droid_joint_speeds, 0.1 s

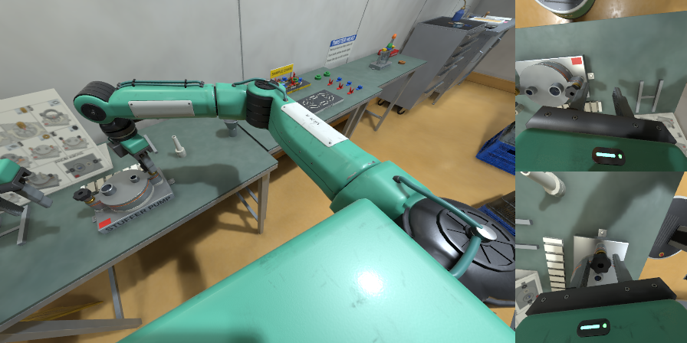R joints 90 2 -85 74 89 -95 -45, 609 98 119, 0 0 -100, -89 -45 0, 44. L joints 92 61 -81 108 -86 100 -140, 549 341 161, 0 0 -100, 11 99 0, 46. Torso joints 578. Base. Camera 123 -34 524, 56 -31 -77, -48 -88 0

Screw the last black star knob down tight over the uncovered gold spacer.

[-0.04, 0.00, 0.05, 0.00, -0.05, -0.04, -2.18, 0.60, 0.00, 0.00, 0.00, 0.00, 0.00, 0.00, 0.00, 0.58, 0.000, 0.000, 0.000, 0.00]
